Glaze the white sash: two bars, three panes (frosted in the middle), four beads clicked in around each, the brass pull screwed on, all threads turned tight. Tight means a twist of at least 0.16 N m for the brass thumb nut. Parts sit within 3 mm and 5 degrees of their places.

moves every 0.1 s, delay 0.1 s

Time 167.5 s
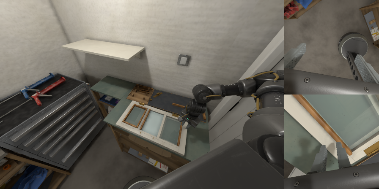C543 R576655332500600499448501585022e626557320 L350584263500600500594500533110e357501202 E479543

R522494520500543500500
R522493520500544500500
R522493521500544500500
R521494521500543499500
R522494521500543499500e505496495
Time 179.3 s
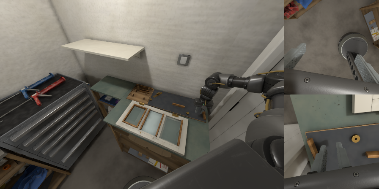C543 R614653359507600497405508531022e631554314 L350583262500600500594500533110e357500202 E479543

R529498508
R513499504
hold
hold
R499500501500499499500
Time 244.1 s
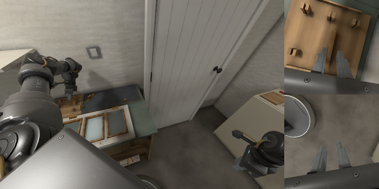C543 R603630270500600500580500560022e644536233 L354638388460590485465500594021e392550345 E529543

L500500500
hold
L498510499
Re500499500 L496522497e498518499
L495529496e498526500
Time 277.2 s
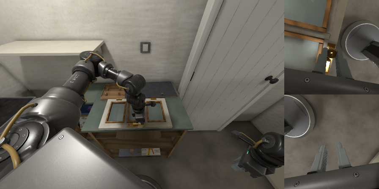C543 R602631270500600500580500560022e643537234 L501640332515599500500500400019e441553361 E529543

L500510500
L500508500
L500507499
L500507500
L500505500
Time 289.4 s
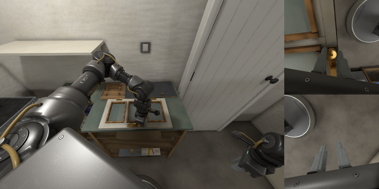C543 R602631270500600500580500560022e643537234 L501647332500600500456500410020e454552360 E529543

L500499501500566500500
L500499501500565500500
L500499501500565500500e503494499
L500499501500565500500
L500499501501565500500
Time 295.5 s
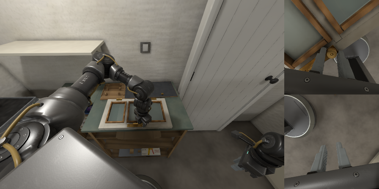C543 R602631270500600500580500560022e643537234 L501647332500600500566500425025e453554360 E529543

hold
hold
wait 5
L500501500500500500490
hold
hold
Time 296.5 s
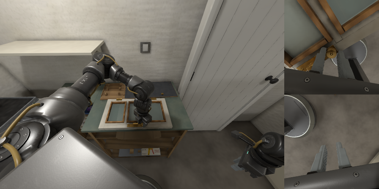C543 R602631270500600500580500560022e643537234 L501647332500600500567500426024e453554360 E529543

hold
hold
hold
L500499500500513500492
L500499500500536500500e501496500
L500499500500556500500
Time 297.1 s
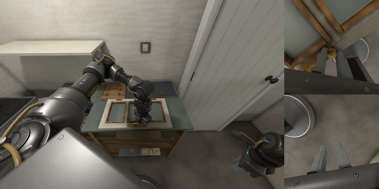C543 R602631270500600500580500560022e643537234 L501647332500600500558500419021e453554360 E529543

L500499500500563500500
L500499500500564500500e501495500
L500499500500565500500
L500499500500565500500
L500499501500565500500e501493500
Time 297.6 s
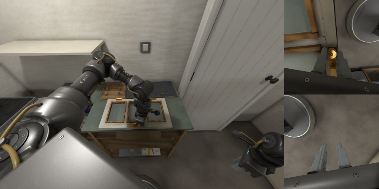C543 R602631270500600500580500560022e643537233 L501647332500600500456500410021e454552360 E529543

L500499501500565500500
L500499501500564500500
L500499501500564500500
L500499501501565500500e504493499
L500499501501566500500
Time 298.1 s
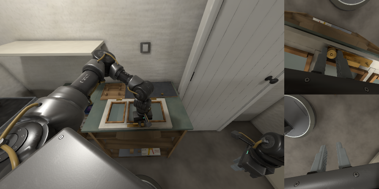C543 R602632270500600500580500560022e643537234 L501647332500600499400500499021e454551360 E529543

L500499501501565500500
L500499501500565500500
L500499501500565500500
L500499501500565500500e503494499
L500499501500565500500
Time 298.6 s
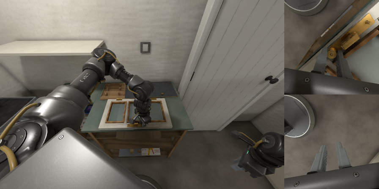C543 R602631270500600500580500560022e643537234 L501647332500600500455500589021e455549360 E529543

L500499500500565500500
L500499500500565499500e502493499
L500499500500565499500
L500499500500565500500
L500499500500565500500
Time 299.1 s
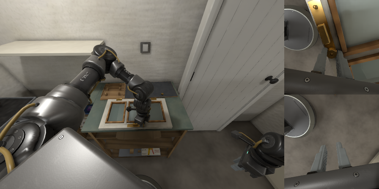C543 R602631270500600500580500560022e643537234 L501647332500600500568500573021e457546359 E529543

L500499500500564500500
L500499500500564500500e503494499
L500499500500565500500
L500499500500552500500
L500499500500529500500
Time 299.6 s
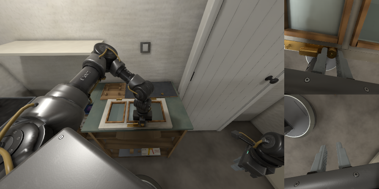C543 R602631270500600500580500560022e643537234 L501647332500600500599500483021e458544359 E529543

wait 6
L500498500
hold
hold
L500498500500500500510
L500498500500500500505
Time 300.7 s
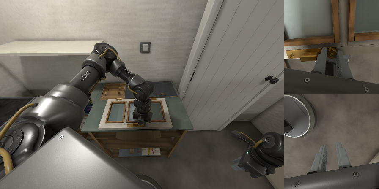C543 R602631270500600500580500560022e643537233 L501647332500600500595500469021e458544359 E529543

hold
hold
hold
hold
L500500500500487500500
L500500500500463500500
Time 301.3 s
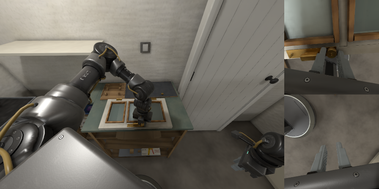C543 R602631270500600500580500560022e643537233 L501647332500600500595500470026e458544359 E529543

L500500500500444500500e499503500
L499500500500437500500
L500500500500435500500
L500500500500435500500e497504501
L500500500500435500500
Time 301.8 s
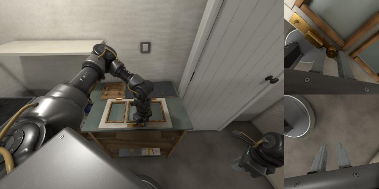C543 R602631270500600500580500560022e643537233 L501647332500600499579500561026e457545359 E529543

L500499500500435500500
L500500499500435500500e500501500
L500500500500435500500
L500500500500435500500
L500500500500435500500
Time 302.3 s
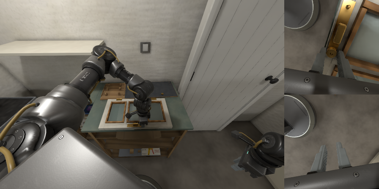C543 R602631270500600500580500560022e643537234 L501647332500600500481500598026e456547359 E529543

L499500500500435500500
L500499500500435501500e501502500
L500500500500435501500
L500500500500436500500
L500500499500435500500e499503500
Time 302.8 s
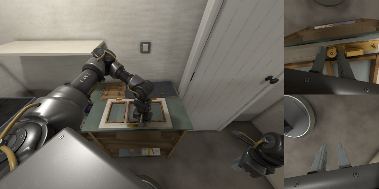C543 R602631270500600500580500560022e643537234 L501647332500600500404500526026e455549360 E529543

L500500500500435500500
L500500500500434500500
L499500500500435500500
L500499500500435500500e499503500
L500500500500436501500
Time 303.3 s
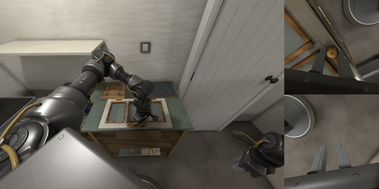C543 R602631270500600500580500560022e643537233 L501646332500600500434500425026e454551360 E529543

Re499500501 L500500500500435500500e501501500
L500500499500435500500
L500499500500435500500
L500500500500436500500
L499500500500448500500e498502500
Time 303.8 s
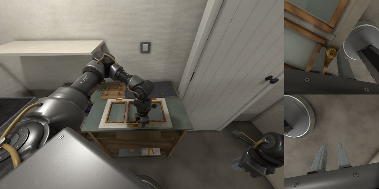C543 R602631270500600500580500560022e643537234 L501647332500600500547500412026e454554360 E529543

L500500500500472500500
L500500500500491500500
L500500499
hold
L500500500500500500490
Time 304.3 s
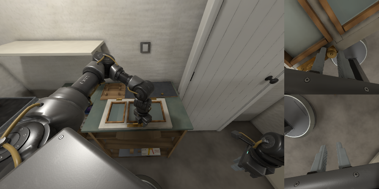C543 R602631270500600500580500560022e643537234 L501647332500600500568500426026e453554360 E529543

L500500500
hold
hold
hold
hold
L500500500500504500494
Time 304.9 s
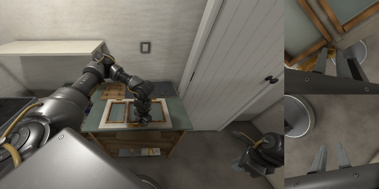C543 R602631270500600500580500560022e643537234 L501647332500600500568500426020e453554360 E529543

L500500500500525500500
L500500500500548500500
L500500500500561500500e502494500
L499500500500564500500
L499500500500565500500
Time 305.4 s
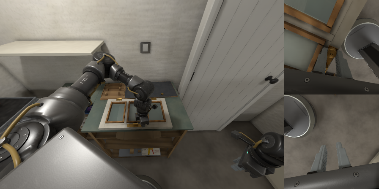C543 R602631270500600500580500560022e643537234 L501647332500600500510500401019e454553360 E529543

L499500500500565500500
L499500501500565500500e502496499
L500500501500564500500
L500500501500565500500
L500500501500565500500e501496500
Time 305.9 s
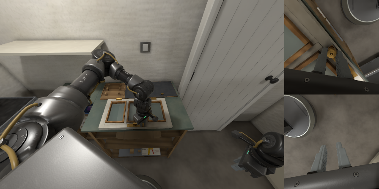C543 R602631270500600500580500560022e643537234 L501646332500600500415500447019e454551360 E529543

L500500501500564500500
L500500501501565500500
L500500501501565500500e502494500
L500500501500565500500
L500500501500565500500
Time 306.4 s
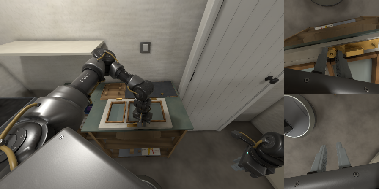C543 R602631270500600500580500560022e643537234 L501647332500600500414500551019e455549360 E529543

L500500501500566500500e501495500
L500500501500566499500
L500500501500565499500
L500500501500565500500e501495500
L500500500500565500500
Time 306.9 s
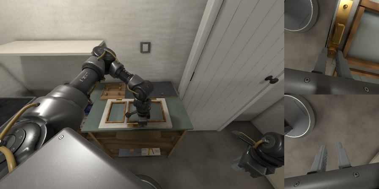C543 R602631270500600500580500560022e643537234 L501647332500600500520500598019e456547360 E529543

L500500500500564500500
L500500500500565500500e504493499
L500500500500565500500
L500500500500566500500
L500500500500565500500
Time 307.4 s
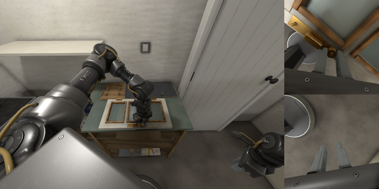C543 R602631270500600500580500560022e643537234 L501647332500600500593500537019e457545359 E529543

L500500500500561500500
L500500500500540500500
L500500500500518500500
hold
hold
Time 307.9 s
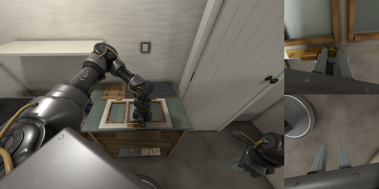C543 R602631270500600500580500560022e643537234 L501647332500600500595500469019e458544359 E529543

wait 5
L500501500500500500510
L500501500500500500506
hold
hold
L500500500500488500500e500498500
L500499500500465500500
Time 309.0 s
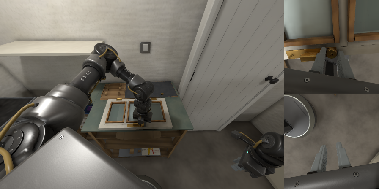C543 R602631270500600500580500560022e643537233 L501647332500600500596500474025e458544359 E529543

L500499500500448500500
L500499499500440500500e497503501
L499500500500440500500
L500500500500440500500
L500500500500439500500e499503500
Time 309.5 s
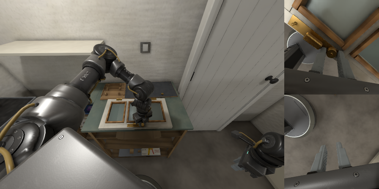C543 R602631270500600500580500560022e643537233 L501647332500600500583500556025e457545359 E529543

L500500500501439500500
L500500500501439500500
L500500500500439500500
L500500500500440500500e498501501
L500500500500439500500
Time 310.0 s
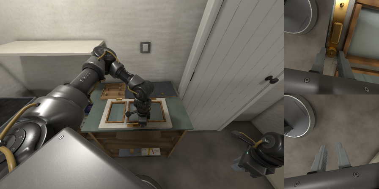C543 R602631270500600500580500560022e643537234 L501647332500600500483500599025e456548360 E529543

L500499500500439500500
L500500500500439500500
L500500500500440500500e499503500
L500500500500440500500
L500499500500439500500
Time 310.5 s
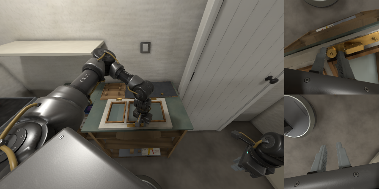C543 R602631270500600500580500560022e643537234 L501647332500600500411500545025e455549360 E529543

L500500499500439500500
L499500499500451500500e502501499
L499500500500474500500
hold
L500500500
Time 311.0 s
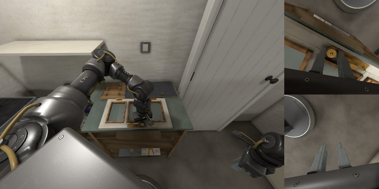C543 R602631270500600500580500560022e643537234 L501647332500600500404500472025e455550360 E529543

hold
L500500500500500500490
hold
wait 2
L500500500500504500492
L500500500500523500500
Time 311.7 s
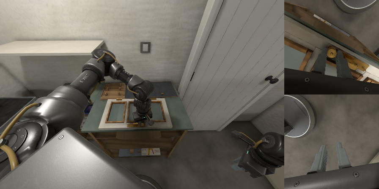C543 R602631270500600500580500560022e643537234 L501647332500600500404500472020e455550360 E529543

L500500500500543500500
L500500500500556500504
L500500500500559500500
L500500500500559500500e504494499
L500500500500559500500
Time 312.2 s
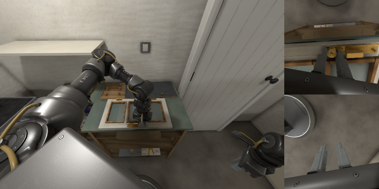C543 R602631270500600500580500560022e643537234 L501647332500600500408500539020e455550360 E529543

L500500500500559500500
L500500500500559500500
L499500500500559500500
L499500500500559500500e503496499
L499500500500559500500
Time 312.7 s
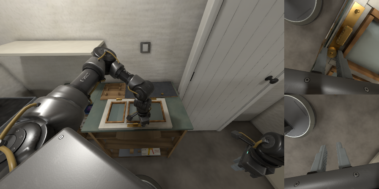C543 R602631270500600500580500560022e643537234 L501647332500600500483500599020e456548360 E529543

L499500501500555500500
L500500501500537500500
L500500501500517499490
hold
hold
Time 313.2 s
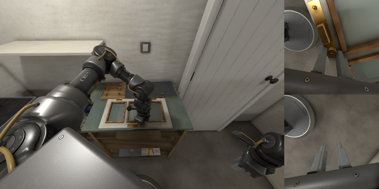C543 R602631270500600500580500560022e643537234 L501647332500600499553500584020e456547360 E529543

hold
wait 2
L500500500501514500500e504496499
L500500500501526500500
L500500500500523500500
L500500500500510500504
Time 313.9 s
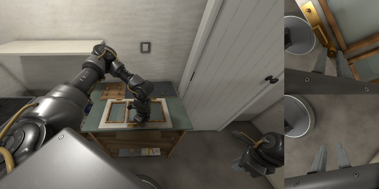C543 R602631270500600500580500560022e643537233 L501647332500600500567500574020e457546359 E529543

hold
hold
hold
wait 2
L500500500500515500500
L500500500500527500500
